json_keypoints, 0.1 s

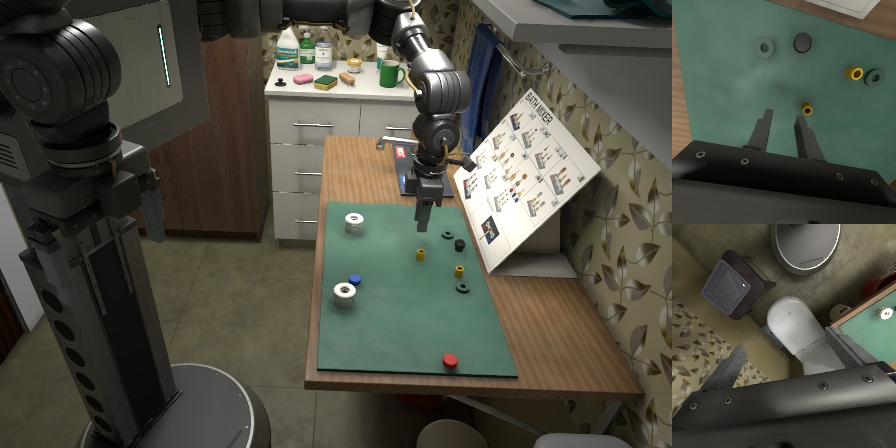R 351 -260 1210, 0 0 -100, 0 100 0, 110. L 538 339 961, 0 0 -100, 43 -90 0, 31. Base. Camera 740 -531 1561, -34 74 -58, 90 44 4
{"right": {"points": [350.7, -260.2, 1329.8, 350.6, -325.2, 1209.8, 350.7, -195.2, 1209.8]}, "left": {"points": [538.7, 338.9, 1080.8, 549.6, 315.9, 960.8, 527.2, 362.2, 960.9]}, "base": [0.0, 0.0, 0.000]}

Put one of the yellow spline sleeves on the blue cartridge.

{"right": {"points": [350.5, -259.8, 1330.1, 350.3, -324.8, 1210.0, 350.4, -194.8, 1210.1]}, "left": {"points": [553.2, 312.9, 1071.3, 564.3, 289.9, 951.3, 541.6, 336.1, 951.4]}}
